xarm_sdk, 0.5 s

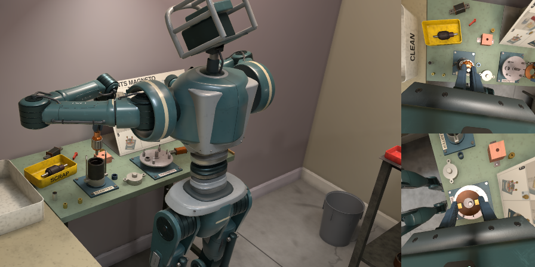R 395 -72 987, 0 36 -93, 100 0 0, 47. L 393 191 1068, 35 -4 -94, -11 -99 0, 10. Base. Camera -1000 974 1891, 65 -61 -46, -64 -76 11
right.set_servo_cartesian([395.3, -71.7, 987.0, 179.9, -21.0, 90.0])
right.set_gripper_position(362)
left.set_servo_cartesian([392.6, 190.7, 1067.8, -179.9, -20.5, -6.3])
left.set_gripper_position(74)
base.move(0.0, 0.0, 0.0)

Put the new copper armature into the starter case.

right.set_servo_cartesian([395.2, -71.8, 987.4, 179.9, -21.0, 90.0])
right.set_gripper_position(289)
left.set_servo_cartesian([382.6, 197.8, 1030.2, -179.8, -20.3, -5.6])
left.set_gripper_position(2)
base.move(-0.1, 0.0, 0.0)
